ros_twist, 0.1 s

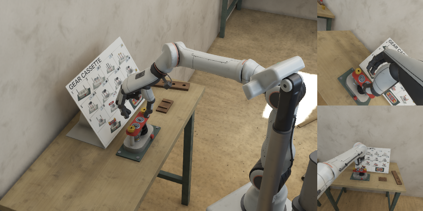R 526 265 165, 2 4 -100, 63 78 4, 51, tips 22 26 177, 34 101 178, 9 96 178, -14 57 94, -30 55 85. Base. Camera -622 948 1246, 65 -45 -62, -57 -82 -1

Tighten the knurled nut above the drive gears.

twist: {linear: {x: -0.023, y: 0.031, z: -0.004}, angular: {x: -0.04, y: -0.01, z: 0.24}}
gripper: {position: 0.037}
thumb: {thumb_x: 0.000, thumb_y: 0.046, thumb_z: 0.000}
index: {index_x: 0.000, index_y: 0.027, index_z: 0.000}
middle: {middle_x: 0.000, middle_y: 0.000, middle_z: 0.000}
ring: {ring_x: 0.000, ring_y: 0.000, ring_z: 0.000}
little: {little_x: 0.000, little_y: 0.000, little_z: 0.000}
cmd_vel: {linear: {x: 0.000, y: 0.000}, angular: {z: 0.00}}
